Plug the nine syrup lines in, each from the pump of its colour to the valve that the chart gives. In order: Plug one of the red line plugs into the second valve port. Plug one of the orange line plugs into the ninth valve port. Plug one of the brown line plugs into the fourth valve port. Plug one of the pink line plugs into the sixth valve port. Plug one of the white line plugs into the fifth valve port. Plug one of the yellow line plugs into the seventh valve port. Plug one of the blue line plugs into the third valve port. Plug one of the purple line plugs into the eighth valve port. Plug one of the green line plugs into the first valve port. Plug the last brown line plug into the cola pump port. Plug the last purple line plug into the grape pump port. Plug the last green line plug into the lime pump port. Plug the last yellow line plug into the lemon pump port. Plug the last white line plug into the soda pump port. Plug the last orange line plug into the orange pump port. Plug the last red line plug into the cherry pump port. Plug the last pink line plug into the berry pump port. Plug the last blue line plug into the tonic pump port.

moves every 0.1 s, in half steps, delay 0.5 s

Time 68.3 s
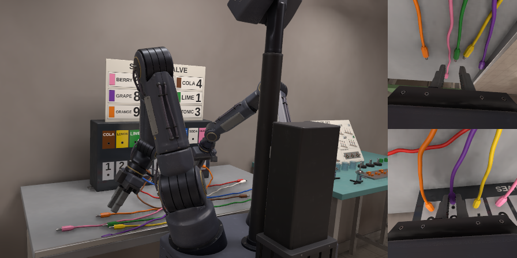C508 R505599625473585546414500449014e573501564 L436602500454585474550500413030e469487473

hold
R497496504
R496494509
R494496510
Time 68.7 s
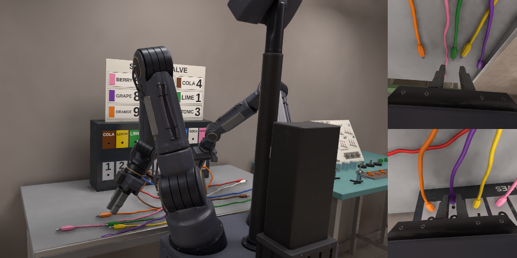C508 R506599625473584546414500449014e573501564 L436602500454585473550500413030e470487473

R494498510
R493498513
R494498510
R497498506
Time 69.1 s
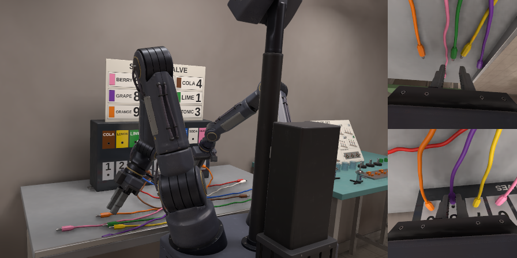C508 R505598626473584546414500449014e573501565 L436602500454585473550500413030e469487473

hold
hold
hold
hold
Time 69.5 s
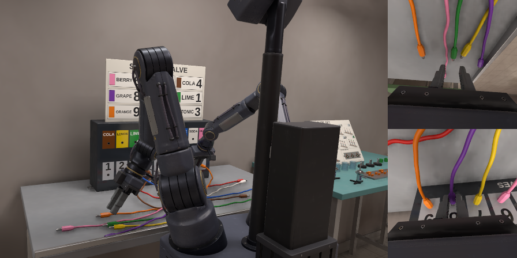C508 R503598629473584546414500449014e573503567 L436602500454585473550500413030e470487473

hold
R495498507 L515504510500500500497
R491498516 L527510522
R486498521 L528522523
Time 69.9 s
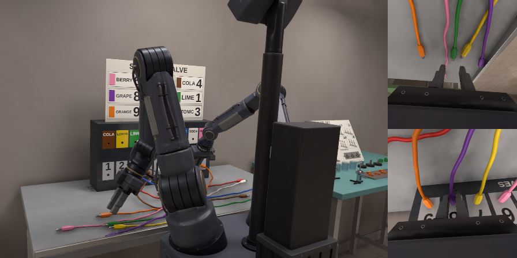C508 R503598629473585546414500449014e572503567 L436602500454585473550500413030e470487473

R486498521 L522532515
R488498520 L511536508
R493498513 L504536503
R497498504 L500528500
R501498497 L500520500
